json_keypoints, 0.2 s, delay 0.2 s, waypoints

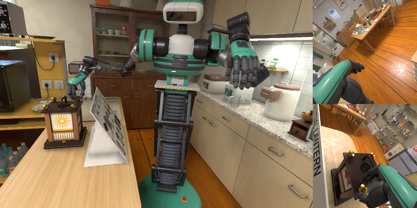R 250 -548 1066, 0 0 -100, 89 -46 0, 19, tips 14 28 124, 24 61 125, 6 62 125, -10 43 56, -22 42 51. L 534 168 1268, 0 0 -100, -100 0 0, 96, tips 15 12 123, 21 -106 124, 4 -106 125, -13 -107 122, -28 -104 102. Base. Camera 1145 -36 1367, -95 -8 -32, -10 99 6
{"right": {"points": [249.5, -548.4, 1185.9, 232.4, -539.7, 1065.9, 266.7, -557.3, 1065.9], "thumb": [14.2, 27.9, 124.0], "index": [23.8, 60.8, 125.4], "middle": [6.0, 62.0, 125.5], "ring": [-10.0, 43.2, 55.8], "little": [-21.9, 41.8, 50.9]}, "left": {"points": [534.4, 168.2, 1388.0, 476.3, 168.1, 1268.1, 592.3, 168.1, 1268.0], "thumb": [15.0, 12.0, 123.1], "index": [21.1, -105.6, 124.2], "middle": [4.0, -106.2, 125.3], "ring": [-12.6, -106.9, 121.5], "little": [-28.2, -104.4, 102.2]}, "base": [0.0, 0.0, 0.000]}

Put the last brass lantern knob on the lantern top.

{"right": {"points": [249.2, -549.5, 1185.6, 248.8, -537.7, 1065.5, 249.1, -562.3, 1065.6], "thumb": [17.0, 41.9, 120.9], "index": [22.5, 53.9, 123.3], "middle": [5.7, 55.6, 123.1], "ring": [-10.1, 43.5, 55.7], "little": [-21.2, 40.8, 51.5]}, "left": {"points": [535.0, 167.2, 1388.2, 477.0, 167.2, 1268.2, 593.0, 167.3, 1268.2]}, "base": [0.4, 0.1, -0.001]}
